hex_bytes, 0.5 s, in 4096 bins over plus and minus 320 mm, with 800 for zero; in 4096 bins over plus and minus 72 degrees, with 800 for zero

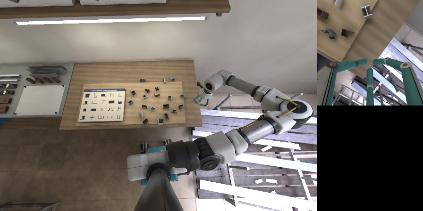R 297 972 397, -1 100 -1, 100 1 8, 17, tips 0 -15 199, 13 7 199, -13 7 200. Base. Camera 1972, -1 93 36, 100 1 0

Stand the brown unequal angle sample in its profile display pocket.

7FF7E67F77FC7FF800E6E80080080080080080080080080093FA737FE
